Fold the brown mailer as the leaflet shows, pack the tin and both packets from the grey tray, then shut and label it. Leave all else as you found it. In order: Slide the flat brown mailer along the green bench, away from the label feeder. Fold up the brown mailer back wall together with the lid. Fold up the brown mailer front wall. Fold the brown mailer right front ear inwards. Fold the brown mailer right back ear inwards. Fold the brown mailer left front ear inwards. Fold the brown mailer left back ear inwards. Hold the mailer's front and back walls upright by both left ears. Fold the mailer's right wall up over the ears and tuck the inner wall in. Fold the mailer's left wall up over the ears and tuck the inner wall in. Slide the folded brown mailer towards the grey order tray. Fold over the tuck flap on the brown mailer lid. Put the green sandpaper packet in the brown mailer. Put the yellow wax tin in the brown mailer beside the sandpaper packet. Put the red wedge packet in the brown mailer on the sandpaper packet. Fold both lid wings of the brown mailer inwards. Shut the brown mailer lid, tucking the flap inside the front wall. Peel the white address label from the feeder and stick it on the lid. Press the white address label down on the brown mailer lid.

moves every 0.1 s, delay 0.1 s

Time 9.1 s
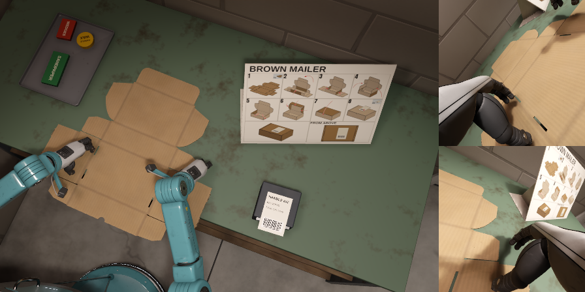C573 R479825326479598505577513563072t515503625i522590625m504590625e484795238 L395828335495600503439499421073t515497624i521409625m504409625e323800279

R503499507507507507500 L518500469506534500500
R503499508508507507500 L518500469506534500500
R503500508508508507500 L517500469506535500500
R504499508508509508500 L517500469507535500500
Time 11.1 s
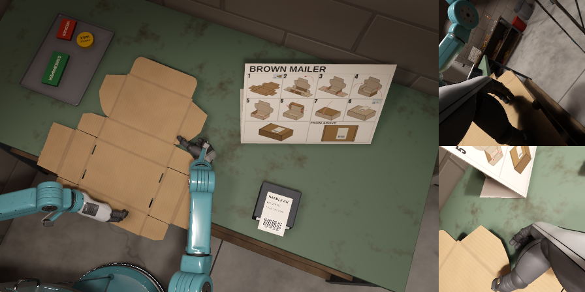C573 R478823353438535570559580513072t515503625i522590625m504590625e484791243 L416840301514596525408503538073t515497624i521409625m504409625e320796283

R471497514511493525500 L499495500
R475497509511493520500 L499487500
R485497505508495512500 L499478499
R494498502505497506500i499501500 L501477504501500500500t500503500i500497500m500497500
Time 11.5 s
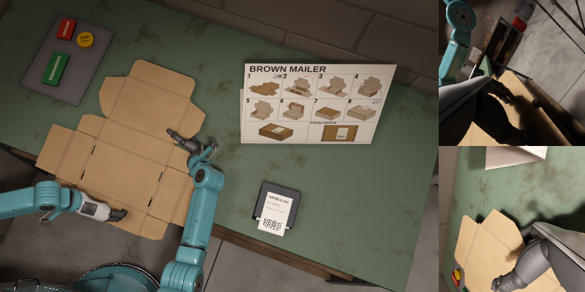C573 R467821358425503566529591529072t515503625i522590625m504590625e479789248 L416836301514596525408503538073t516497624i521409625m504409625e319795283

R498500500503498503500 L503485515502500500500
R500501499502498502500 L506492529504501499500t500505500i500495500m500495500
L508496542506501498500
R500501500501499500500 L510497549508501497500t500505500i500496500m500496500
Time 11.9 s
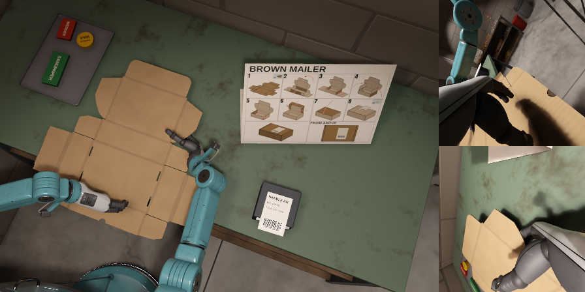C573 R466821358423496563523591534073t515503625i521591625m504590625e478788249 L418830309515594529408503539081t515501624i521405625m504405625e321792287

R500501500i500499500 L510497549509501497500t500504500i500497500m500496500
L508498538508501498500
Ri501499500 L504499519i500499500
R500500499
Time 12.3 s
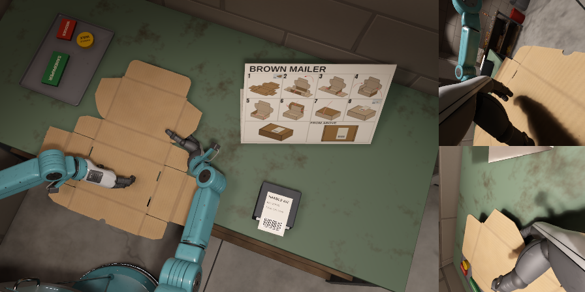C573 R466821358422496563523591535073t515503625i521591625m504590625e478788250 L422829327519590539409501541090t515506624i521401625m504401625e326789293

hold
Ri500499500
hold
hold
R500500500501499501500 L500501505502500499500t500502500i500498500m500498500
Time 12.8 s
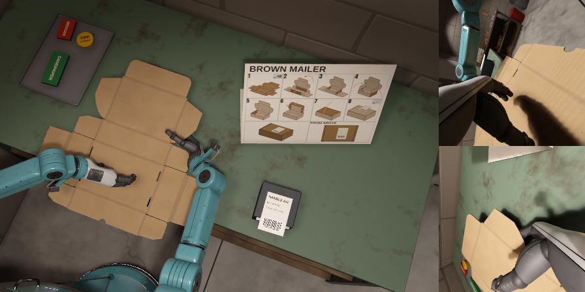C573 R466821358422496563523591535073t515503625i521591625m504590625e478788249 L422829328519590539409501541090t515506624i521401625m504401625e327789293

R500501499 L501504509505500498500
R499501499501498501500 L501515506506500498500
R499500497502496501500 L500524501505501498500
R499493490506489504500 L499522498
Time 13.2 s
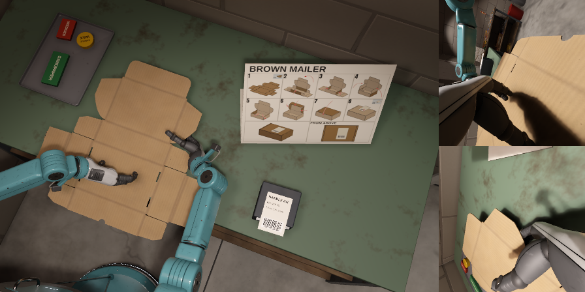C573 R466822357421494561521591536073t515503625i521591625m504590625e478787250 L422833330521587545409501541094t515508624i521399625m504399625e326790292

R499487482509481505500 L498518498502500500500
R496483477508475502500m500499500 L499515499
R494484475505473497500i499497501 L499513500500500502500
R492489478502481493500 Lt503498501
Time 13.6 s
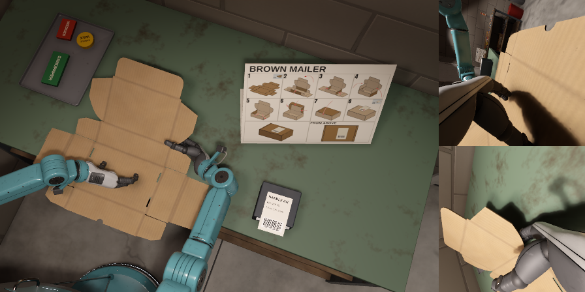C573 R464816349408486535506587550075t515503625i522592625m505594626e481782253 L422835330524585547409503541096t513509624i518398625m504399625e325792290

R491493481500491492500i499497500m498495499 Lt504497501i504501501
R490496481499496491500m498494500
R489496481499498491500m498493500 Lt505497501i505502501
R486498476500501490500i500501500m498493500 Lt506496502
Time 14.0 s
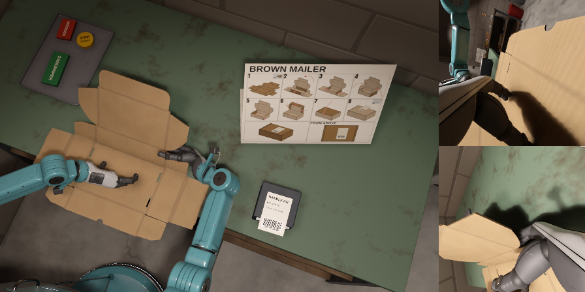C573 R461812340403498522510585552073t515503625i521588625m505594625e484787248 L422835330524585547409503541096t512509624i518398625m504399625e325792290

R482501470502504489500i500502500 Li506502501
R480504466503507490500 Lt506495502
R481507467503509492500m497497500e498527451 Lt504497501i505502501
R483510472503509495500m497499500 Lt503493502i503504501m500502500
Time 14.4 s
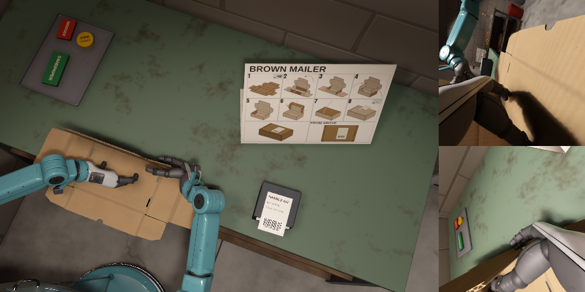C573 R454813328405512530527580554071t515503625i521590625m505588625e484799231 L422835330524585547409503541095t513509624i519398625m504399625e325792290

R488510482502505498500 Lt502488503i502508502m500504500
R499502504498498502500t500500499m497499500 Lt502482503i502512502m500506500
R509494524494491506500t502500499m496498500 Lt503483503i502511502m500504500
R516494535492490510500m496499500 L499512501499500503500t504489502i503509502m500501500
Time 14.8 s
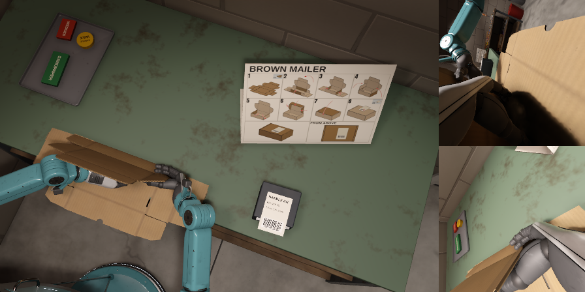C573 R453814325407513533530577556072t514503624i521590625m505589625e483804221 L422835329525585547409503542088t510504625i518399625m504404625e325792290

R518499537493492512500 Lt505496501i503506501m500498500
R519503534496495512500m498502501 L499512504495499505500t505499500i503504501m500497500
R520506528499498510500t500500501 L500512506490499508500t505501500i503503501m500497500
R518508517505501503500m500502501 L501512510485499510500t505502500i503503501m500497500
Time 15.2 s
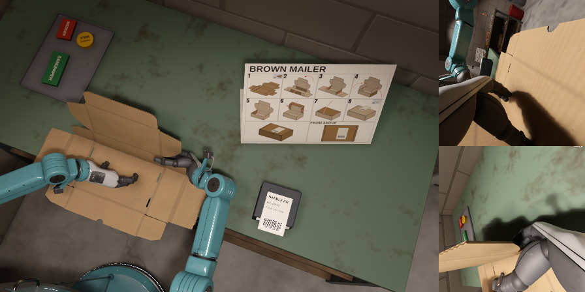C573 R460813338402499522511584553072t515503624i521590625m501589625e485791242 L423835330522587543409503541087t510502625i518399625m504402625e326791290

R517507505514504494500m500501500 L503513513480499512500i503502501
R517506497521507486500m502501500 L503513514479499513500t505502500
R516504493525509481500 L502514513481499512500
R514502492522511480500m502500500 L500514509487499509500
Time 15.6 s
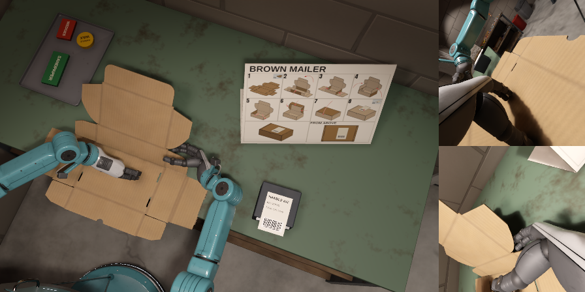C573 R467815340404504528523568569073t515503625i521590625m502591626e485791242 L424835332509598519408501540093t514506624i522397625m504400625e338786298

R515500491516514482500 L498515506494499505500
R515497490509519485500 Li499503501
R514493489503524488500 Lt499499500m498499501
R511491492501521493500
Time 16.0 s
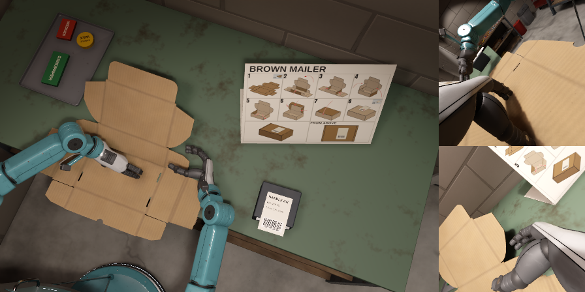C573 R473815336417521551555544571073t515503625i521591625m504591626e484802225 L425835333505599510408501540093t517507624i522398625m506400624e345783300

R506495497500512497500 Li499502500
R502500501
hold
hold
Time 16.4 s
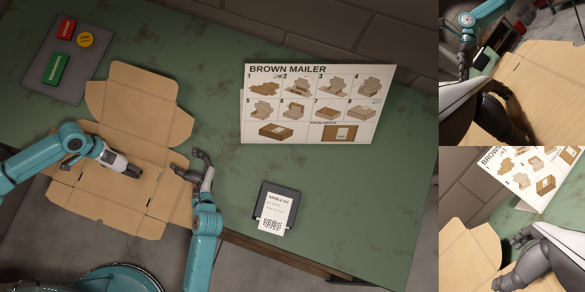C573 R476813334427524564567541562073t515503625i521591625m504591626e480806218 L425835333505599510408500540094t517507624i522397625m506400624e345783300

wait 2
R501502504
R501503504
hold
R500502502
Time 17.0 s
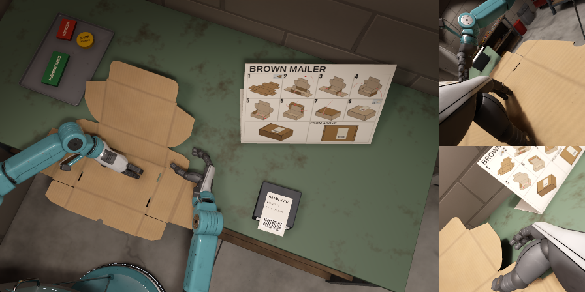C573 R476813335427524563567541562073t515503625i521591625m504591626e480806219 L425835333505599511408500540094t517507624i522397625m505399624e345783300

hold
hold
R497500487504495487500
R494498473508489474500
R489498465510487469500
